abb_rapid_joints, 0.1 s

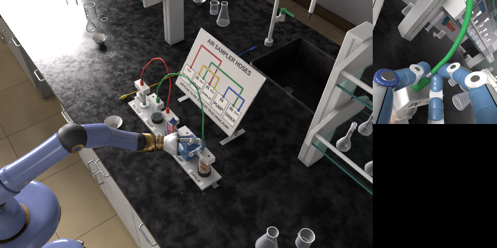R joints -16 61 11 80 39 -62 44, 801 166 1004, 98 -21 -2, -20 -95 25, 6, tips 0 -15 147, 10 7 148, -4 5 147. Torso joints 542. Base. Camera 587 -695 2152, 12 64 -76, 98 -18 0
MoveAbsJ [-16.5,61.1,11.5,80.3,39.1,-62.4,43.9], vmax, fine, tool0;
g_MoveTo 6.5;
Set_thumb [0.0,-15.5,147.5];
Set_index [9.7,6.6,148.1];
Set_middle [-4.4,4.8,147.0];
Set_torso [542.0];
Set_base [0.0,0.0,0.0];

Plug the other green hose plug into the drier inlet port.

MoveAbsJ [-16.5,61.7,11.5,80.0,39.4,-61.8,43.5], vmax, fine, tool0;
g_MoveTo 3.5;
Set_thumb [0.0,-10.0,144.9];
Set_index [6.6,3.7,146.6];
Set_middle [-11.4,3.4,145.9];
